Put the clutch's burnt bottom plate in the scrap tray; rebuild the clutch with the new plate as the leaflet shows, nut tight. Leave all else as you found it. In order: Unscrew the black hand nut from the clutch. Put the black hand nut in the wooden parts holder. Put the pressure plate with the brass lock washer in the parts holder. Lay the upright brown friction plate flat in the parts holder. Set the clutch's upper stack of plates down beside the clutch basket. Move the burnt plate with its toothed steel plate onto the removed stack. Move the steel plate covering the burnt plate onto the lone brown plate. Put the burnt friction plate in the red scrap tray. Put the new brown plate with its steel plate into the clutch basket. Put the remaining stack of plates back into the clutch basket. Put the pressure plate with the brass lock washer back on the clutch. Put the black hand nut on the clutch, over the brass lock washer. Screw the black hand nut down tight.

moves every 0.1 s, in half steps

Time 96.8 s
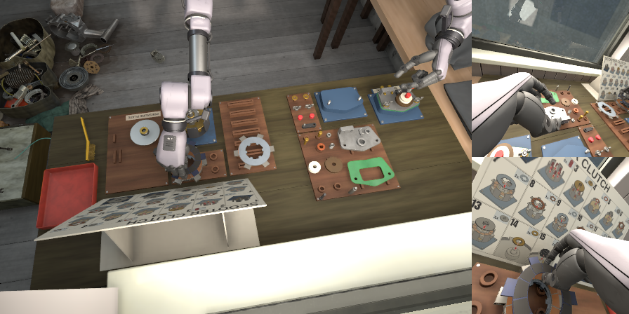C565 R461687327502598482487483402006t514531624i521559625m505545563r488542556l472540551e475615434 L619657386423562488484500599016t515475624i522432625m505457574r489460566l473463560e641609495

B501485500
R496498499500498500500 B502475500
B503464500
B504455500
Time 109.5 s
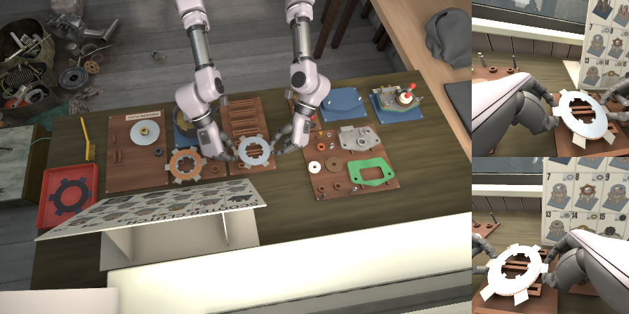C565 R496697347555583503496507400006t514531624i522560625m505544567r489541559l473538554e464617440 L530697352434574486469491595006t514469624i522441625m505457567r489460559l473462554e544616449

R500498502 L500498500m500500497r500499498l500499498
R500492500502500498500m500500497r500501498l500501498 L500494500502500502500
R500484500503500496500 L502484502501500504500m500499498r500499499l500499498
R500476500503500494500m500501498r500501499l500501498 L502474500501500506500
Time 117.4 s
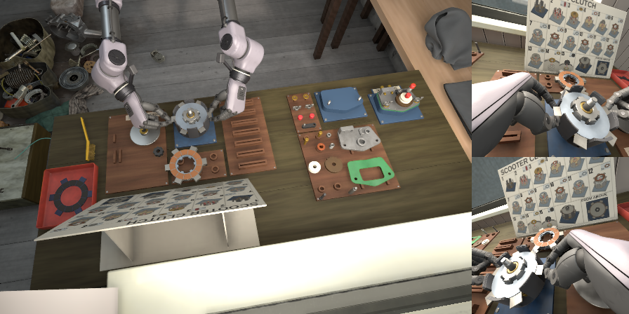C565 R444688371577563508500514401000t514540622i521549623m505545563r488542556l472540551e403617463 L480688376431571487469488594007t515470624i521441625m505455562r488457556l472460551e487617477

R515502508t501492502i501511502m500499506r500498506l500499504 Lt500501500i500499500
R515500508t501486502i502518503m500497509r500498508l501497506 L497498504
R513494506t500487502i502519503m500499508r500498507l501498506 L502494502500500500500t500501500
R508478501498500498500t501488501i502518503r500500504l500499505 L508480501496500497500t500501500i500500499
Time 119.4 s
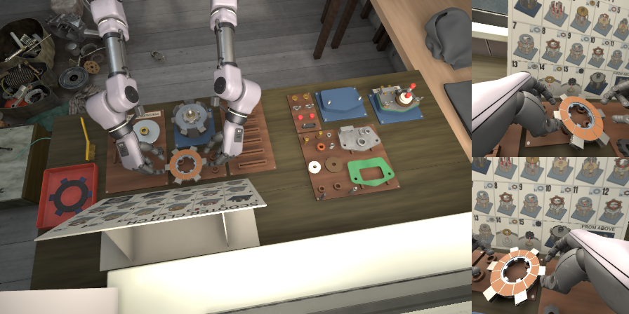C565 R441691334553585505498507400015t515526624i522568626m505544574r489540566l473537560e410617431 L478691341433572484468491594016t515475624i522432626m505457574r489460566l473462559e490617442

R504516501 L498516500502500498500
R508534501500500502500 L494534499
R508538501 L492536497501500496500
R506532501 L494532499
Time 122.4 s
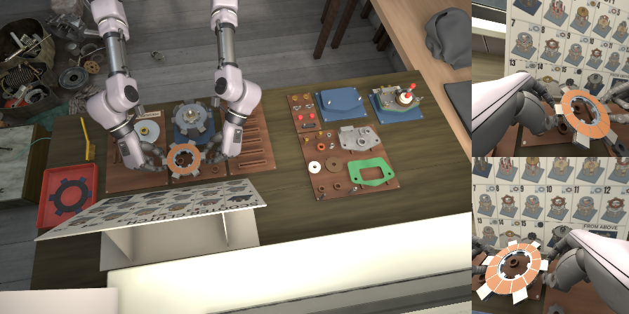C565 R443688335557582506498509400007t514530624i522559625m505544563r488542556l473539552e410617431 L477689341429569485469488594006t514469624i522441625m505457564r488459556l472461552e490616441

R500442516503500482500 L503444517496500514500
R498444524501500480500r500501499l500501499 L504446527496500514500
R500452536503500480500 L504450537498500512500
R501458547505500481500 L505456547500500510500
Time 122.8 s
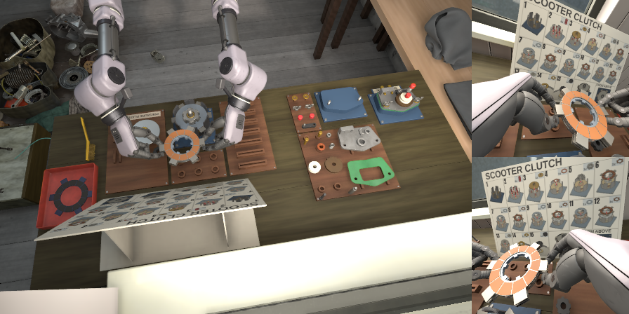C565 R443677342567574507499511401007t514530624i522559625m505545563r488543555l472540551e408618439 L478677347423562484469487594006t514469624i522441625m505456563r488457556l472460551e489618452

R504470555505500483500 L508468556
R505482561507500483500 L507478562504502503500
R504492567507500483500 L506488566504502501500
R504500567507500483500 L506494568504502499500
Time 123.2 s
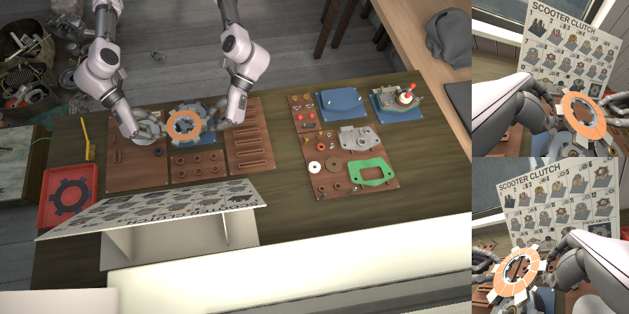C565 R445673355576564510500515401007t514530624i522559625m505545563r488543555l472540551e406618452 L479673361423562485470484594006t514469624i522441625m505456563r488457556l472460551e488618465

R504504565506500485500 L506500566505500497500
R503502559506500487500 L507500560505500497500
R503502549504500490500 L505500547503502496500
R502504539501500492500 L504502539501502496500
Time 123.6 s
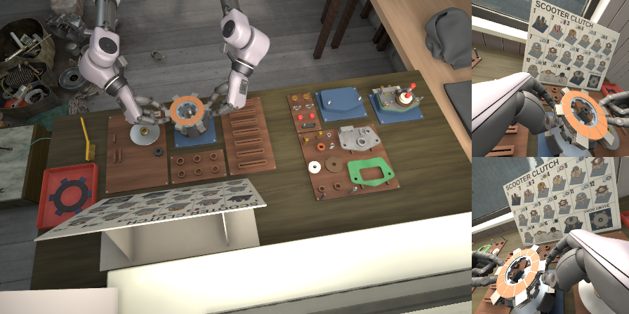C565 R446673368581557512501518402007t514530624i522559625m505545563r488543555l472540551e404617462 L480673373425564487470483594006t514469624i522441625m505456563r488457556l472460551e486617476

R502510529 L504508529499500496500
R501516518 L501514518499500496500
R500518510498500502500 L501518508499502496500
R499518504495500503500 L501520504499502496500
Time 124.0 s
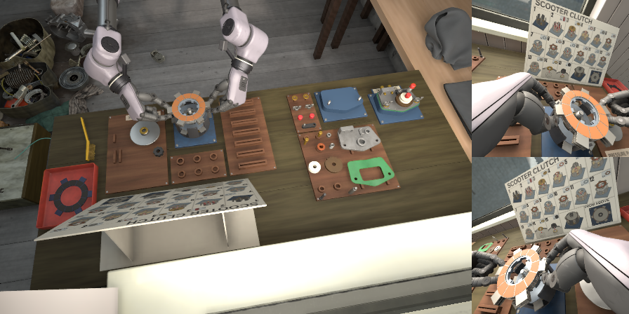C565 R446676371581557511501518402007t514530624i522559625m505545563r488543555l472540551e403616466 L480676377426567487469485594006t514469624i522441625m505456563r488457556l472460551e486616480

R500516500t505516495 L500516502498500498500
R500512500 L500510500498500498500t504482494m500499499
hold
hold
L500500500
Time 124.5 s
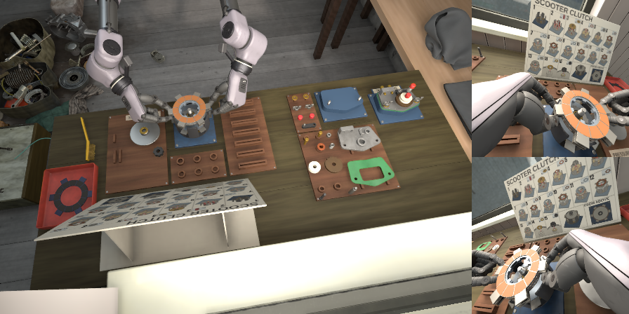C565 R446679372581558511501516401007t515530624i522559625m505545563r488543555l472540551e403616466 L480679377428568486469486594007t514469624i522441625m505455562r488457556l472460551e486616480

hold
hold
R500508498498500502500 L500508500500500498500
R498516500497502504500 L500516498
R498520500 L498520498500502498500
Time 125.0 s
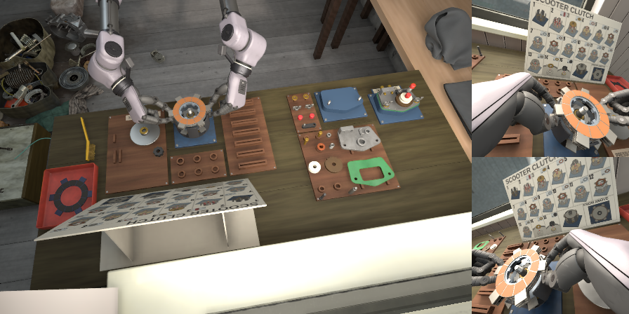C565 R446681371580559509500515401007t516530624i522559625m505545563r488543555l472540551e403616465 L480681377428568487469486594007t514469624i522441625m505455562r488457556l472460551e486616479

R500518500500500502500 L500518500501502496500
R502520500499500504500 L500518500
R506524501499500504500t500517495 L502518502500500498500
R508528501499500504500 L502520502501500496500
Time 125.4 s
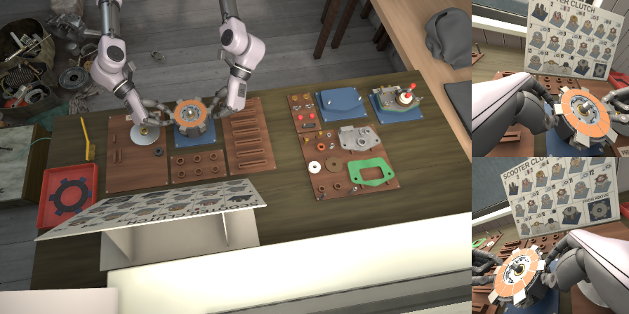C565 R446685371579561510501515401007t515530624i521559625m505545563r488543555l472540551e403617464 L480685377430570487469486594007t514469624i522441625m505455562r488457556l472460551e487616478

R502518500499500504500 L500516498
R502510500
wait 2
Rt503512497i499488496 Lt503487496i499513495
R502500500t501504499i500496499 L500500500t501496499i500504499
R502498500t500499500i500501500 L500498500t500501500i500499500
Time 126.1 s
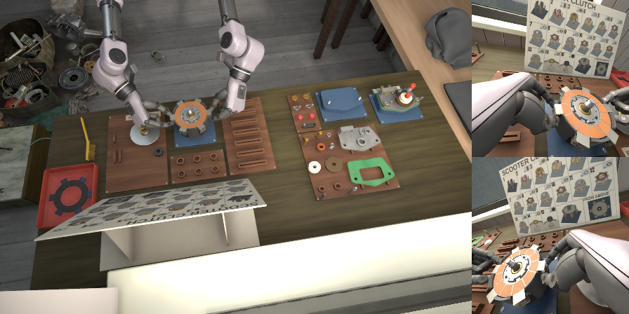C565 R446687371578562510500515401008t515529624i522559625m505545563r488543555l472540551e403617463 L480687377430571487469487594007t515470624i522440626m505455562r488457556l472460551e487617477

R502494502 L502494500
R498486502496500499500t500499500i500501500 L506486503496500497500i500499500
R492478501494500501500 L509478505494500497500t500501500
R488472502495500503500t500497500i500502500 L511472506496498497500t500503500i500498500
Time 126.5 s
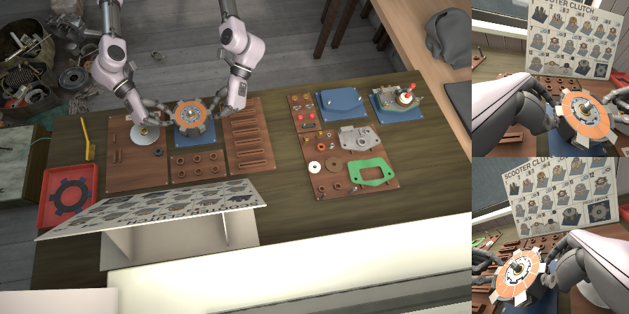C565 R445684371578563508500513401010t515528624i522561625m505545563r488543555l472540551e403616465 L481684377431571486469489594010t514471624i522438626m505455562r488457556l472460551e486616479

R488468500t500496500i500504500 L513468506499498496500t500505500i500494500m500501503r500501503l500501502
R488470498t500497500i500504500m500500502r500499502l500499501 L512470504t501503500m500502507r500503506l500501504
R490478498500500502500t501500500i500504500m500499505r500499505l500499504 L508476499m500501508r500503507l500501504
R494488499t500501500i500503500m500500506r500498507l500499504 L506488501500502498500m500501507r500502506l500501505
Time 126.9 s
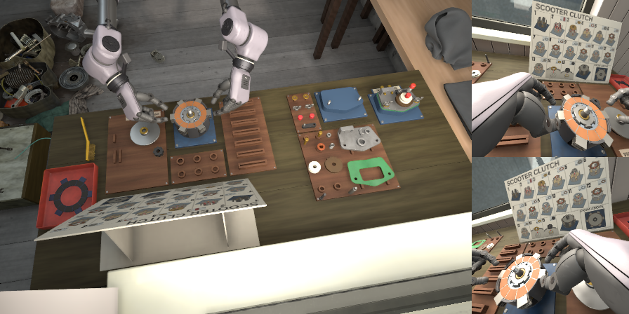C565 R442678371577564507500512401015t515524624i522565625m505544565r488542558l473539552e403616468 L484678378433573485468490594016t515475624i522433626m505457569r489460561l473461554e486615482

Rm500500506r500498506l500499505 Lm500500505r500500504l500501504
Rm500500506r500499505l500499505 L500500500500500500500r500500503l500501504
hold
Rr500500502 Lm500500501
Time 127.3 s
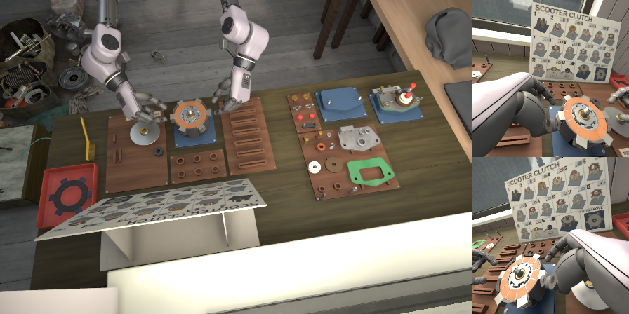C565 R442677371576564507500512401015t515525624i522567625m505544572r489540564l473538558e403616468 L484677378433573485468490594016t515475624i522432626m505457573r489460565l473462559e486615482

Rm500500501l500500501
Ri500501500r500500501
Rt500496502i501506502m500499505
Rt500485502i502518502m500504523
Rt500472501i503528501m500522542
Rt500469498i503527498m500555544
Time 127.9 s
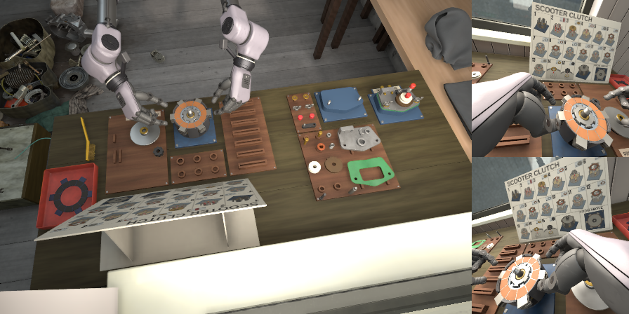C565 R442677371576564507500512401042t515510627i524586628m505548599r489540566l473538559e403616468 L484677378433573485468490594016t515475624i522432626m505457574r489460566l473462559e486615482

Rt500477496i502520496m500552526
Rm500539507
Rm500517500
hold
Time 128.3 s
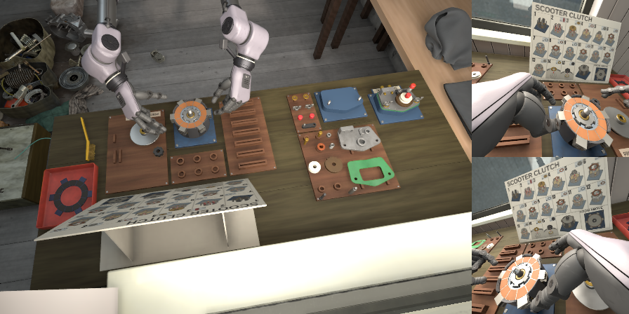C565 R442677371576564507500512401096t515488623i526603625m505604626r489540566l473538559e403616468 L484677378433573485468490594016t515475624i522432626m505457574r489460566l473462559e486615482

Rm500502500
Rt500507502i500499500m500499500
R490498498500498502500t500510502i500496501m500496500 L512492500498502502500
R474494498499498506500t500513502i499494500m500492500 L526482500495504503500
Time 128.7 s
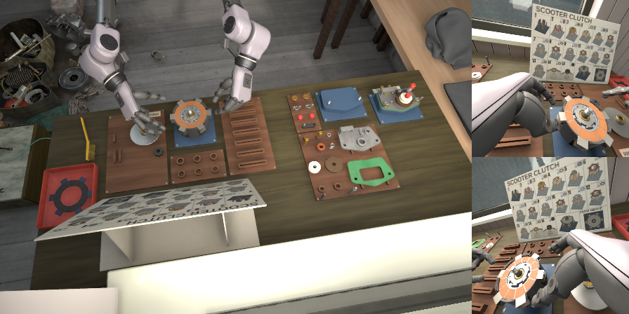C565 R440677371576565508501511401090t515495624i525597627m505603626r489540566l473538559e402616468 L486676378433572485469491595016t515475624i522432626m505457574r489460566l473462559e487615482

R450490496496496514500t500512500i499494499m500490500 L549468499495506505500
R428486495495494521500t500510500i500495499m500489500 L565458500493510507500
R412482492494494525500t500509500i499494499m500490500 L577450498491512509500
R402480491494494527500t500509500i499492500m500490500 L581446498490512511500
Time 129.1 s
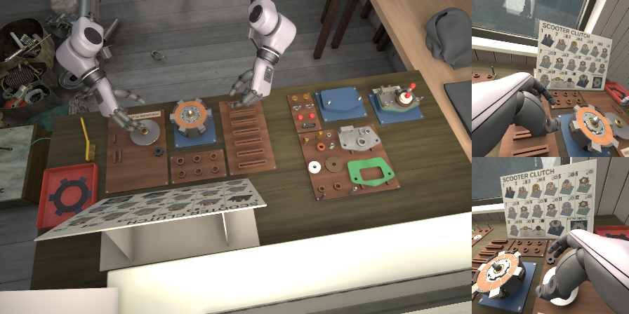C565 R423674370564577508503508400067t515508625i524590626m505590626r489540566l473538559e392616469 L500666378428568486477495597016t515475624i522432626m505457574r489460566l473462559e507616485

R398478490493492529500t500505500i499490500m500489500 L577448498490512511500
R400478491493492529500t500503500i499490500m500490500 L567454498491510509500
R398480490493494529500t500502500i500497500m500495500 L551468498495508507500
R398480492493494529500t500503500i500496500m500497500 L532480501497504504500
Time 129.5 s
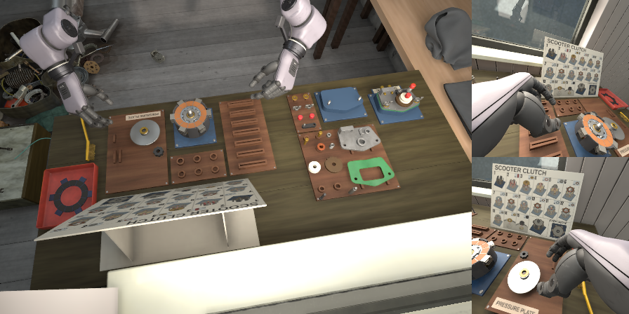C565 R400670368545589507507504400052t515513625i524581626m505580626r489540566l473538559e373614469 L513657378423563488484499599016t515475624i522432626m505457574r489460566l473462559e533610486

R394480492491492529500 L514490500498502502500
R400482493494492527500i500497499m500497499
R398480492493492529500t500499500i500499500m500499500 L500500500
R398480490493494529500t500501500 L500500498
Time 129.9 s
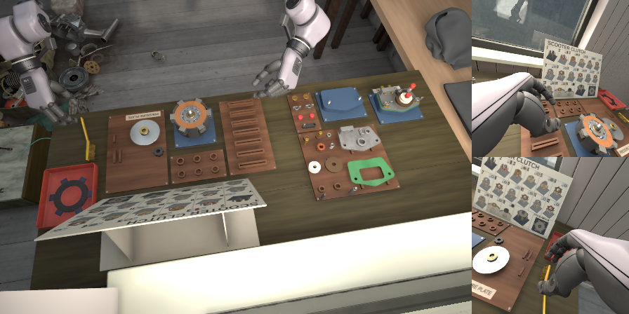C565 R377666366525597504513501401048t515514625i523578625m505578625r489540566l473538559e352606468 L514656378423562488485500599016t515475624i522432626m505457574r489460566l473462559e537608486

R398482492491494529500m500501500
R398482492493492529500
R416484493494494525500
R432488494495496521500
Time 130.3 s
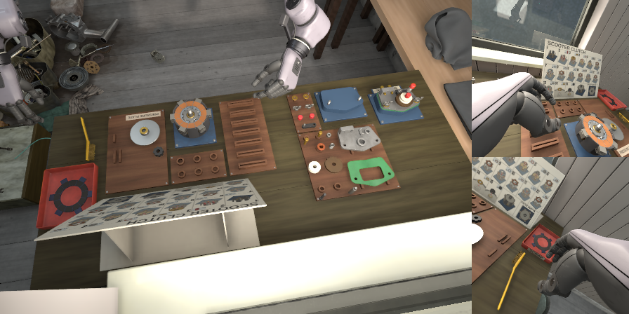C565 R357662364505600500517499402048t515515625i523578626m505578625r489540566l473538559e334593465 L514656377423562488485500599016t515475624i522432626m505457574r489460566l473462559e537609486

R456494497496496514500
R476496498499498508500
R492498501
hold
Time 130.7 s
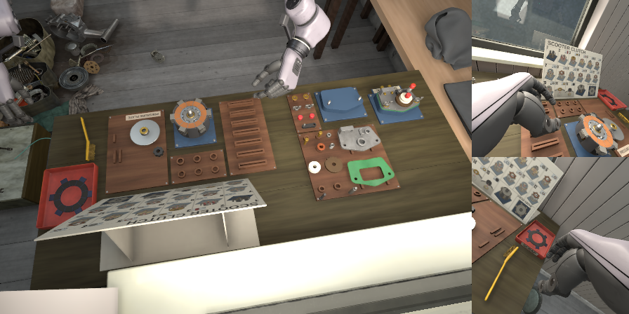C565 R352661364500600499519499402048t515515625i523578626m505578625r489540566l473538559e329588464 L514656377423562488485500599016t515475624i522432626m505457574r489460566l473462559e536609486

R500500500
hold
hold
B500505500
B501513500
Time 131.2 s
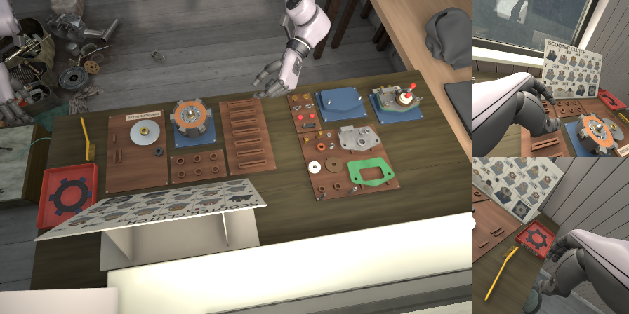C565 R352661364500600499519499402048t515515625i523578626m505578625r489540566l473538559e330588464 L515657378423562488485500599016t515475624i522432626m505457574r489460566l473462559e537609486

B502524500
B503534500
B503543499
B504552499
